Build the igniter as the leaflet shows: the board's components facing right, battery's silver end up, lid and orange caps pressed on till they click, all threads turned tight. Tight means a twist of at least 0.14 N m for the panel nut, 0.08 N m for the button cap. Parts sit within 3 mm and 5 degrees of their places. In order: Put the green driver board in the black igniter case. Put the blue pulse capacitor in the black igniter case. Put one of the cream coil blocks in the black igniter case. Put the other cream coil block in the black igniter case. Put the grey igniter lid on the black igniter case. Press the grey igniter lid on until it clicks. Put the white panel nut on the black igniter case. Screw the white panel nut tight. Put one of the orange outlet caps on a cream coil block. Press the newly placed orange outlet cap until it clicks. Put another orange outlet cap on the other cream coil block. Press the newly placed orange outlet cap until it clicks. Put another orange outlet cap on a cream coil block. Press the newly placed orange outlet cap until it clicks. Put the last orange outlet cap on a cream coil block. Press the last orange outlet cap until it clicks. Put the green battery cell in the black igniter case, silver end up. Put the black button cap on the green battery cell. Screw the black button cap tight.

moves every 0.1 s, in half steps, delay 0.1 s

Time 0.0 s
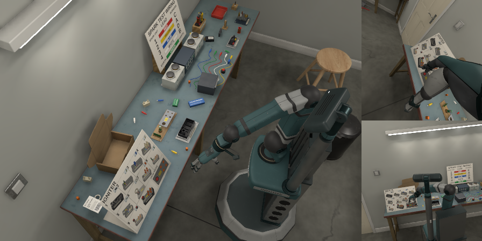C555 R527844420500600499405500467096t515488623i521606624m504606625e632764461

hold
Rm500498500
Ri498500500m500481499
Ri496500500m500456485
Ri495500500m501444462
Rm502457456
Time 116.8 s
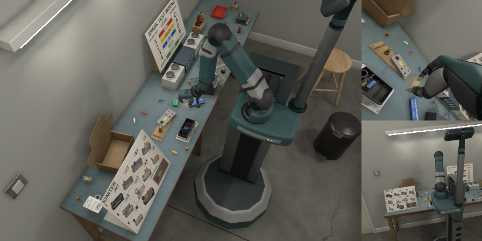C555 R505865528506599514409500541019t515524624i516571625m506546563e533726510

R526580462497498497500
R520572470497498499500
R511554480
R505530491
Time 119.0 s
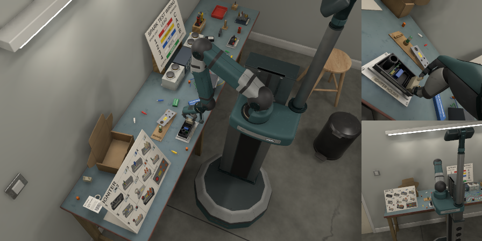C555 R509888521507599510409502541019t515524624i516571625m506546563e520748516

R500512500
R500516500
R500514500
R500508500
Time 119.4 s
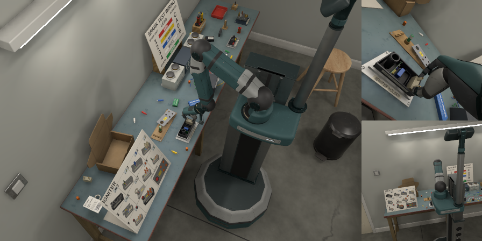C555 R509891521507599510409502541019t515524624i516571625m506546563e519751517

hold
R500500500
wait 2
Rt501506499i500494499
Rt500502500i500498500
Rt500499500i500501500
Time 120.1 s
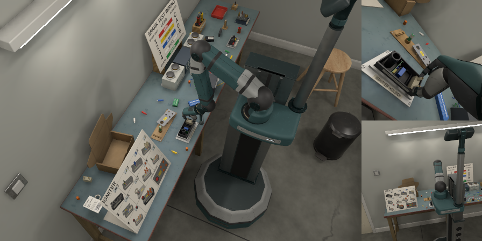C555 R509891521507599510409502541020t515523624i515571625m506546563e519751517

Rt500497500i500503500
Ri500503500
Ri500503500
Ri500503500
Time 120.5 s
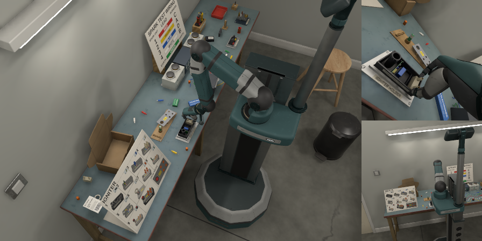C555 R509891521507599510409502541023t515520624i516572625m506546563e519751517

Ri500504500
R498498501
R498486501
R500472500t500499500m500500501
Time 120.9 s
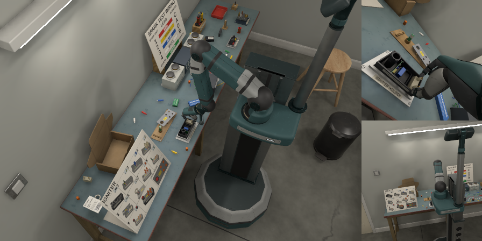C555 R509891521507599510409502541025t515520624i516575625m506546563e520750516

R502466499i500499500m500499503
R502468499m500499505
R500480500m500500506
Rm500500506
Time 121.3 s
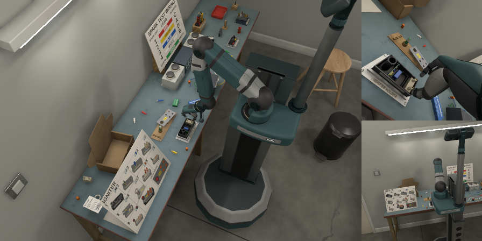C555 R509884521507599510409502541025t515520624i516574625m506545567e522743515

Rm500499505
Rm500499504
R500498500t500496500i500504500m500499503
R497482499504492499500
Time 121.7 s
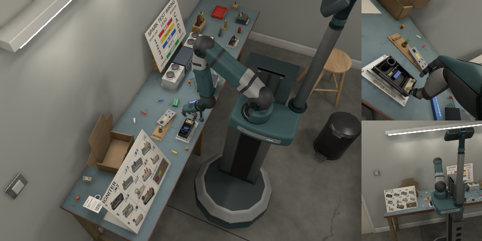C555 R509884521507599510409502541024t515520624i516574625m506544573e522743515

R497464499509484496500
R496450500515476494500
R496442500516472491500
R496438500518470491500
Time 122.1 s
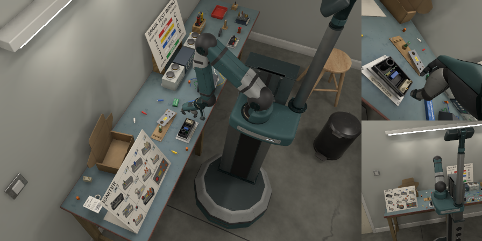C555 R509875521508598519404502529030t515516624i516578625m506543574e527733510

R495440498518470491500
R495448498516474491500
R496458500512480493500
R498476501
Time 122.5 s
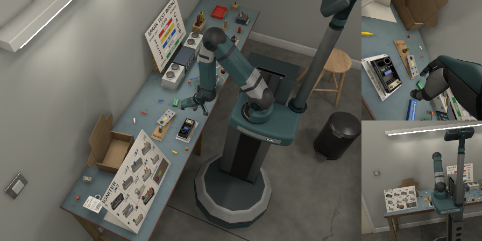C555 R508863521509594532401506510030t515516624i516578625m506543574e534722504

R500492500502496499500
R500500500
hold
hold
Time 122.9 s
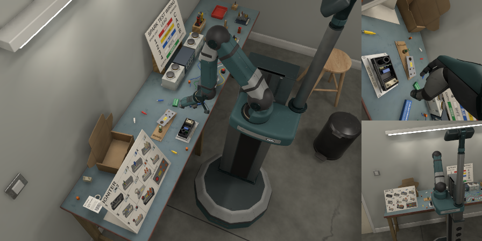C555 R508861521509593534400507507030t515516624i516578625m506543574e535721503

B503500500
B509500500
B516500500
B523500500
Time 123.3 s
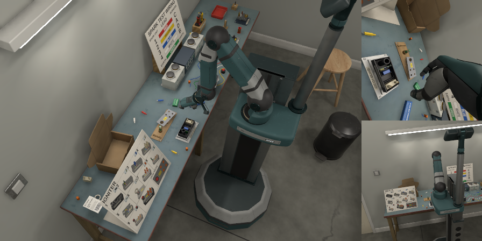C555 R506861518509594534400507507030t515516624i516578625m506543574e533721500

B530500500
B536500500
B541500500
B546500500
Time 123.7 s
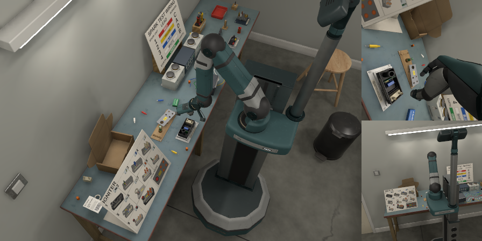C555 R500861505509594534400507507030t515516624i516578625m506543574e527721487

B552500500
B557500500
B561500500
B564500500
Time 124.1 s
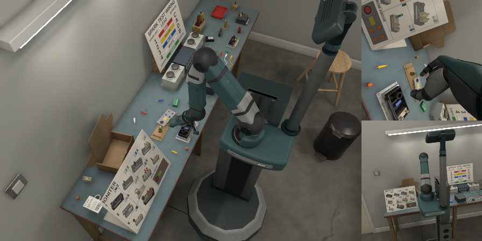C555 R490861483509594534400507507030t515516624i516578625m506543574e517721465

B568500499
B571500499
B572500500
B573500500
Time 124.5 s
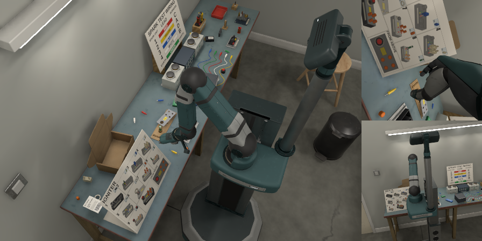C555 R478861456509593534400507507030t515516624i516578625m506543574e505721438

B575500500
B575500500
B574500500
B573500500
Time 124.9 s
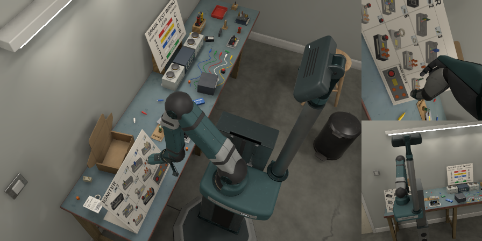C555 R465861427509593534400507507030t515516624i516578625m506543574e492721409

B571500500
B569500500
B566500500
B562500500
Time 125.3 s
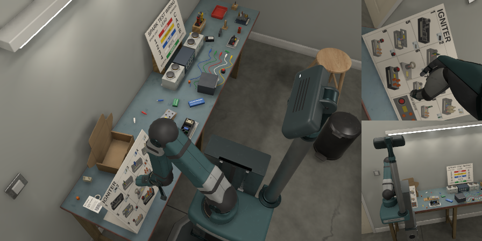C555 R453861400509593534400507507030t515516624i516578625m506543574e480721382

B558500499
B554500499
B549500500
B544500500
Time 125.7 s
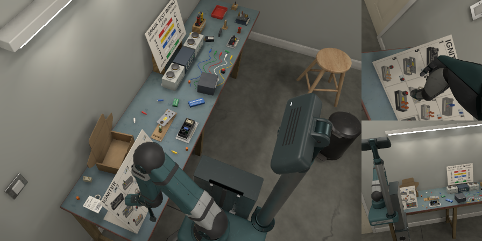C555 R444861378509593534400507507030t515516624i516578625m506543574e471721361

B538500500
B532500500
B526500500
B519500500
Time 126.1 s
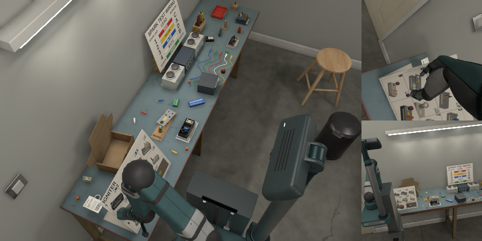C555 R438861365509593534400507507030t515516624i516578625m506543574e465721348

B512500500
B506500500
hold
hold
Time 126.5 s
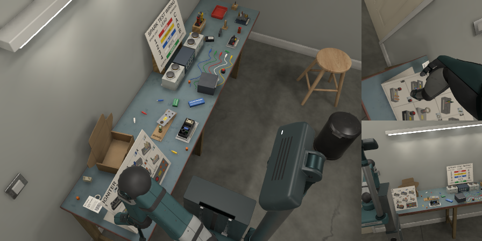C555 R436861362509593534400507507030t515516624i516578625m506543574e463721344

R491472506
R483442511
R479416513
R481400512
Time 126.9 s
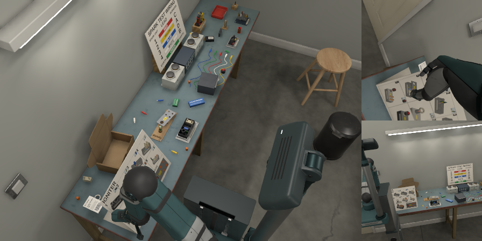C555 R433851364509593534400507507030t515516624i516578625m506543574e472712339

R487390510
R490394513500502500500
R469418530
R441446552500504500500
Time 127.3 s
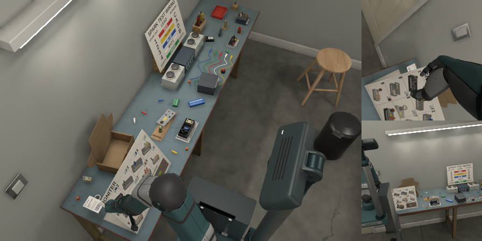C555 R429829368509593534401507508030t515516624i516578625m506543574e491701328

R419476565
R412494570500504500500
R412500570
R412500570500502500500
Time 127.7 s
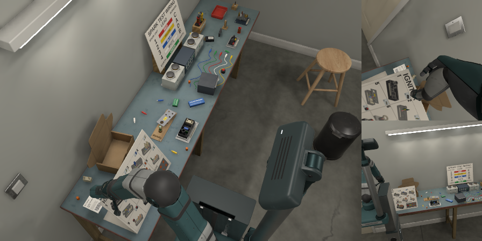C555 R412826382510594534401507510030t515516624i516578625m506543574e482706335

R410502571
R412508570501502502500
R413522568
R416534564501502502500
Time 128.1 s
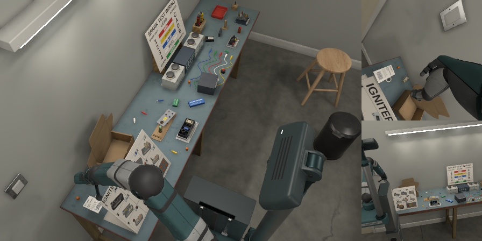C555 R393828397511594533401508512030t515516624i516578625m506543574e470716344

R422550562
R426562558
R431572554
R437576547
